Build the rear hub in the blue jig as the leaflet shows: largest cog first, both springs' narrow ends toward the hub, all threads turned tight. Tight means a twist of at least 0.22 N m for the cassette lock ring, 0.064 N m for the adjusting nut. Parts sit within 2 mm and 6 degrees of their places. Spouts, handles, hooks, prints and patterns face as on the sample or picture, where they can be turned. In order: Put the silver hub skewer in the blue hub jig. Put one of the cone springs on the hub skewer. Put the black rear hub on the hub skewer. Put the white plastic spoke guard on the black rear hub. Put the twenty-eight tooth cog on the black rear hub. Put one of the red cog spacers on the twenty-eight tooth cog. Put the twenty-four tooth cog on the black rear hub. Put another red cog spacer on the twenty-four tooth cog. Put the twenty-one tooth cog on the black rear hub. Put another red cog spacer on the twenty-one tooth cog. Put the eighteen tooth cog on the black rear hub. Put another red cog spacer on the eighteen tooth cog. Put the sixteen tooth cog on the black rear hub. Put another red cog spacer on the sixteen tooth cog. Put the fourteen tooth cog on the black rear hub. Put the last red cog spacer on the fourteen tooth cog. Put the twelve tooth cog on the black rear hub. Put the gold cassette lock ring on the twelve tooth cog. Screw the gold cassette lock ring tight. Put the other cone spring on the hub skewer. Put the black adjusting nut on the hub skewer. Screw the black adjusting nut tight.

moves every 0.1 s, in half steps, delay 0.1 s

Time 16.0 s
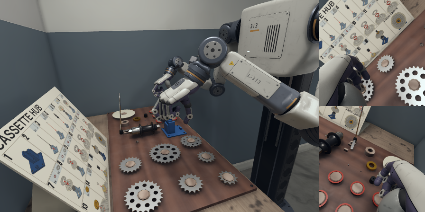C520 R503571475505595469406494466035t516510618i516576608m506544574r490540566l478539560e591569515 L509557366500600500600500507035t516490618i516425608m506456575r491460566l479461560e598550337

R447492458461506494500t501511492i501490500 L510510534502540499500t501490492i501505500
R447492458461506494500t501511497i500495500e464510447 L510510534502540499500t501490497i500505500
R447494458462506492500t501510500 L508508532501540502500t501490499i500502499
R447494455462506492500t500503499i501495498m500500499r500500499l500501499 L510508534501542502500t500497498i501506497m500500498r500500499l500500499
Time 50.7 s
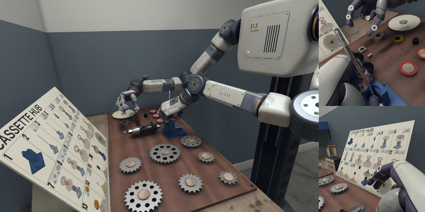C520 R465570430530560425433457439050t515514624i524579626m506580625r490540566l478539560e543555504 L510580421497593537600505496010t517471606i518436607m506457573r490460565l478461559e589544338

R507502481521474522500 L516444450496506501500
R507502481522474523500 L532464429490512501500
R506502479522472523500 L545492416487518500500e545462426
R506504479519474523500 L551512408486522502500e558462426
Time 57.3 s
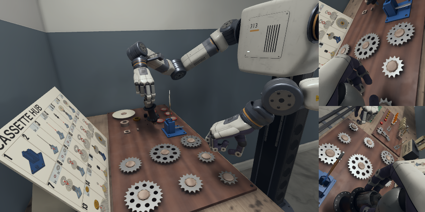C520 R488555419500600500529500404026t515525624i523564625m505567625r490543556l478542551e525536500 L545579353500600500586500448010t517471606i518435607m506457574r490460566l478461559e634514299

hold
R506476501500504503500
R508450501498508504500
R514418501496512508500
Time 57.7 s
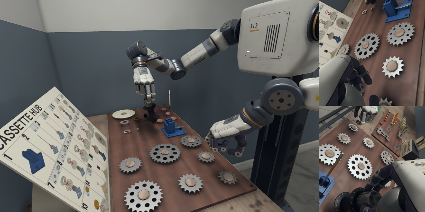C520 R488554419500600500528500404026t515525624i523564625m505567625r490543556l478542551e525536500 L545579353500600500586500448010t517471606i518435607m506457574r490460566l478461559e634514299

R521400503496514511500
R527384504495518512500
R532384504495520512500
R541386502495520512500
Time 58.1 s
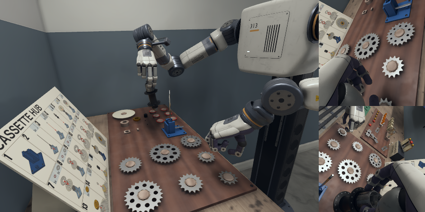C520 R491536420492600498519499402026t515525624i523564625m505567625r490543556l478542551e523531502 L545579353500600500586500448010t517471606i518435607m506457574r490460566l478461559e634514299

R552392503494520515500
R569410505494522515500
R580434506495520512500
R568472506496514508500
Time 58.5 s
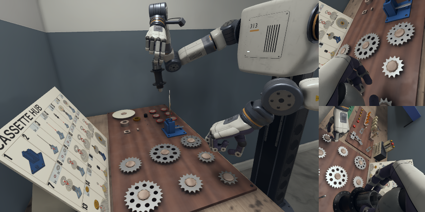C520 R501515420481598496504496400026t515525624i523564625m505567625r490543556l478542551e520524503 L545579353500600500586500448010t517471606i518435607m506457574r490460566l478461559e634514299

R542504504498508504500
R520514502
R506508501500502500500
hold
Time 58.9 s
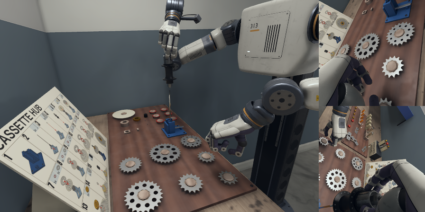C520 R511513421477597495497494400026t515525624i524564625m505567625r490543556l478542551e520524505 L545579353500600500586500448010t517471606i518435607m506457574r490460566l478461559e634514299

hold
hold
R503498500500500503500
R503498500499500508500t499522493m501489496
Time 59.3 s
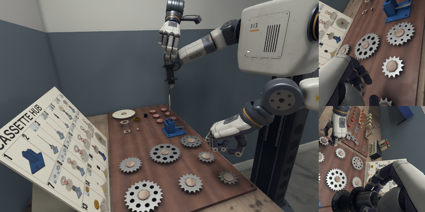C520 R511513421477597495497495400026t515525624i524564625m505567625r490543556l478542551e520524505 L545579353500600500586500448010t517471606i518435607m506457574r490460566l478461559e634514299

R503498500499500511500
R503498500500500513500
R504498502502500512500
R504498502500498513500
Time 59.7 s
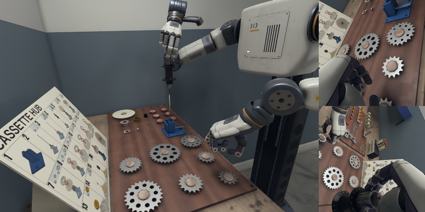C520 R511513421471595495497494400026t513525624i524564625m507568625r490543556l478542551e520524506 L545579353500600500586500448010t517471606i518435607m506457574r490460566l478461559e634514299

R503498500499498511500t502521493
R503500500501500510500
hold
hold
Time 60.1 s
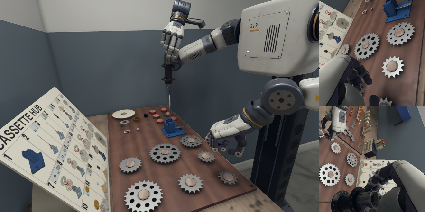C520 R512513421463593495498494400026t514525624i524564625m507568625r490543556l478542551e521524506 L545579353500600500586500448010t517471606i518435607m506457574r490460566l478461559e634514299

hold
R503498497
R505500496
R508502494
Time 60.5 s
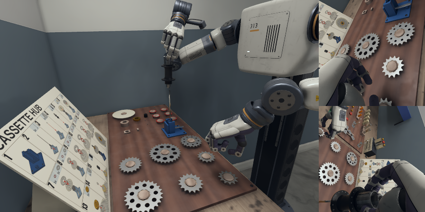C520 R512513421463593496498495400026t514525624i524564625m507568625r490543556l478542551e521524506 L545579353500600500586500448010t517471606i518435607m506457574r490460566l478461559e634514299

R506502495t503521494m499488495
R506504498
R504508499
R503510500
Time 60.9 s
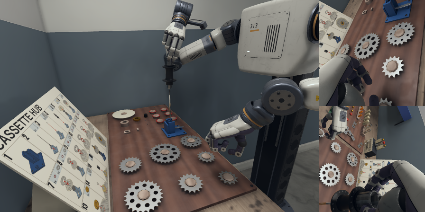C520 R513514420463593496498495400026t515525624i524564625m506568625r490543556l478542551e521525506 L545579353500600500586500448010t517471606i518435607m506457574r490460566l478461559e634514299

R500508500
R500508500
R500508500
hold
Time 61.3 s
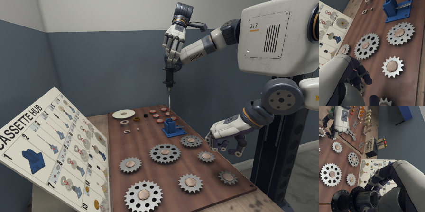C520 R513516420463593496498495400026t516525624i524564625m506568625r490543556l478542551e521526507 L545579353500600500586500448010t517471606i518435607m506457574r490460566l478461559e634514299

hold
hold
R500512500498506501500
R500530500498514501500t500521494
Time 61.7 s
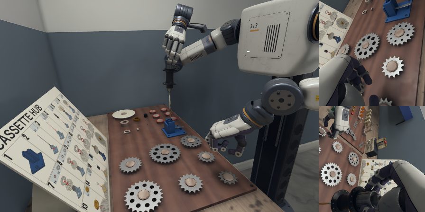C520 R513517420463593496498495400026t516525624i524564625m506568625r490543556l478542551e522526507 L545579353500600500586500448010t517471606i518435607m506457574r490460566l478461559e634514299

R499548498499524498500
R499558498499530498500
R497564500499532498500
R497566500499532498500
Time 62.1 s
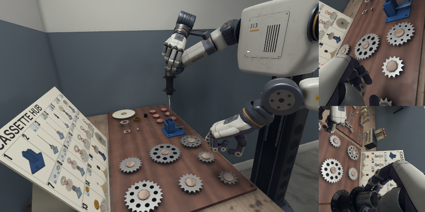C520 R512526420463593500483494402026t515525624i524564625m506568625r490543556l478542551e525531508 L545579354500600500586500448010t517471606i518435607m506457574r490460566l478461559e634514299

R497566500499532498500
R497564497499532498500
R497564497499530498500
R496564498500528500500
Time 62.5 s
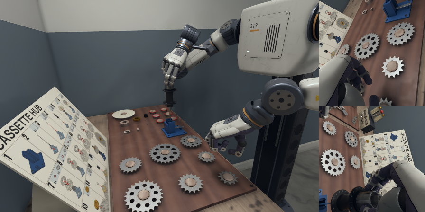C520 R511540420465593508462493408026t515525624i524564625m506568625r490543556l478542551e530539509 L545579354500600500586500448010t517471606i518435607m506457574r490460566l478461559e634514299

R498556501500520500500
R500542500500512500500
R500522500
hold
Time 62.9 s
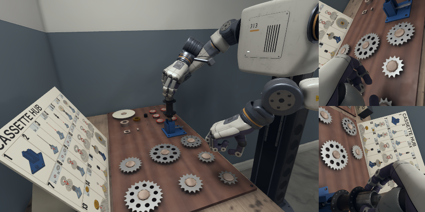C520 R511551420467594512448493415026t515525624i524564625m506568625r490543556l478542551e535544509 L545579353500600500586500448010t517471606i518435607m506457574r490460566l478461559e634514299

hold
hold
R503500500500498500500
R504504499
R504504499500498500500
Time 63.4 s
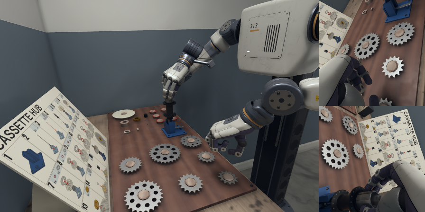C520 R511553420467594512448493415026t515525624i524564625m506568625r490543556l478542551e535545509 L545579353500600500586500448010t517471606i518435607m506457574r490460566l478461559e634514299

R502504499
R500504500
R500504500
hold
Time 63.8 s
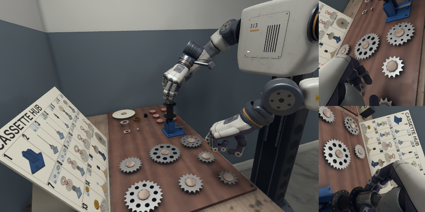C520 R511554420467594512449493414026t515525624i524564625m506568625r490543556l478542551e536545510 L545579353500600500586500448010t517471606i518435607m506457574r490460566l478461559e634514299

hold
hold
R501502502
R501504502499502498500
R501506502
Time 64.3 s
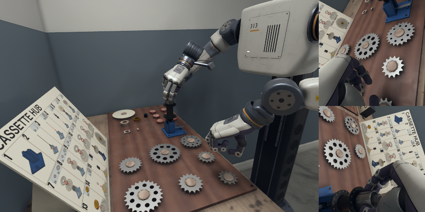C520 R511555420467594512449493414026t515525624i524564625m506568625r490543556l478542551e536546510 L545579353500600500586500448010t517471606i518435607m506457574r490460566l478461559e634514299

R500506500499504498500
R500506500500506500500
R502506499500506500500
hold
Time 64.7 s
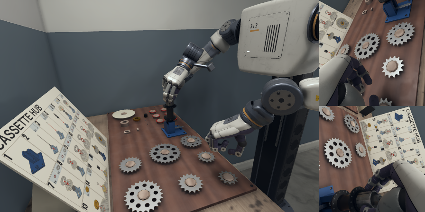C520 R511556420469594512447493416026t515525624i524564625m506568625r490543556l478542551e537546510 L545579353500600500586500448010t517471606i518435607m506457574r490460566l478461559e634514299

R502500499500502500500
hold
hold
R501502502t500511498i499496499m500494498
